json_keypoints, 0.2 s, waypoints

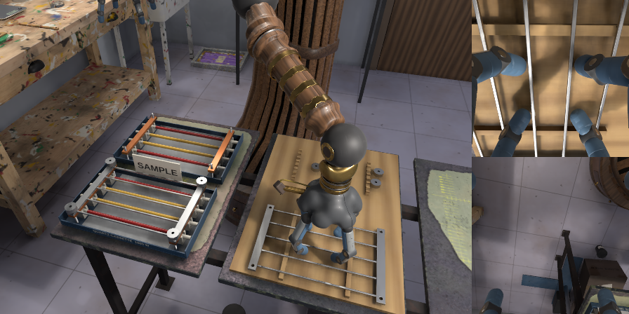R 462 -353 237, 0 0 -100, 0 100 0, 195, tips 0 -110 179, 109 0 179, 0 109 179, -109 0 179. L 568 747 27, 0 0 -100, -19 -98 0, 79, tips 0 50 179, 49 0 178, 0 -49 179, -50 0 179. Camera 1049 1027 730, -48 -59 -65, -77 63 -1
{"right": {"points": [462.1, -352.5, 356.6, 461.8, -460.2, 236.7, 461.9, -244.8, 236.6], "thumb": [0.0, -109.6, 178.9], "index": [109.4, 0.0, 179.0], "middle": [0.0, 109.4, 179.0], "ring": [-109.4, 0.0, 179.0]}, "left": {"points": [568.0, 746.6, 146.9, 558.5, 698.2, 26.8, 577.1, 795.7, 27.0], "thumb": [0.0, 49.6, 178.7], "index": [49.2, 0.0, 178.4], "middle": [-0.2, -49.3, 178.5], "ring": [-49.8, -0.2, 178.6]}}

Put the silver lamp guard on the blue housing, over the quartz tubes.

{"right": {"points": [462.2, -352.9, 356.5, 461.7, -460.8, 236.7, 462.0, -245.4, 236.3]}, "left": {"points": [568.7, 747.0, 145.1, 560.4, 703.2, 25.0, 577.0, 791.3, 25.2], "thumb": [0.0, 43.6, 178.7], "index": [43.0, 0.0, 178.3], "middle": [-0.2, -44.5, 178.5], "ring": [-41.1, -0.2, 178.2]}}
